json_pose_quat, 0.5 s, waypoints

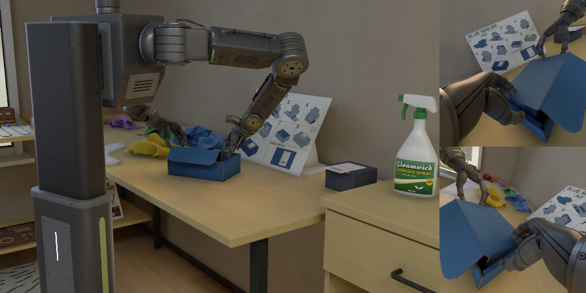R 477 -106 97, -12 39 -91, 77 62 16, 45, tips 13 11 105, 18 68 106, 3 67 105, -11 69 102, -23 71 92. L 447 94 98, -1 -40 -92, -91 38 -15, 39, tips 13 -12 104, 18 -65 106, 3 -64 105, -11 -67 102, -23 -68 92. Base. Camera -928 -1033 478, 81 55 -21, 56 -83 0
{"right": {"position": [0.477, -0.106, 0.097], "rotation": [0.140, -0.409, -0.889, -0.154], "gripper": 0.045, "thumb": [0.013, 0.011, 0.105], "index": [0.018, 0.068, 0.106], "middle": [0.003, 0.067, 0.105], "ring": [-0.011, 0.069, 0.102], "little": [-0.023, 0.071, 0.092]}, "left": {"position": [0.447, 0.094, 0.098], "rotation": [0.117, 0.532, -0.822, 0.168], "gripper": 0.039, "thumb": [0.013, -0.012, 0.104], "index": [0.018, -0.065, 0.106], "middle": [0.003, -0.064, 0.105], "ring": [-0.011, -0.067, 0.102], "little": [-0.023, -0.068, 0.092]}, "base": [0.000, 0.000, 0.000]}

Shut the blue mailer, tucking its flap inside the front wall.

{"right": {"position": [0.497, -0.121, 0.172], "rotation": [0.106, -0.464, -0.871, -0.121], "gripper": 0.078, "thumb": [0.013, -0.006, 0.105], "index": [0.018, 0.085, 0.106], "middle": [0.003, 0.085, 0.105], "ring": [-0.011, 0.085, 0.103], "little": [-0.024, 0.084, 0.088]}, "left": {"position": [0.516, 0.099, 0.133], "rotation": [0.126, 0.396, -0.903, 0.112], "middle": [0.003, -0.065, 0.106]}}
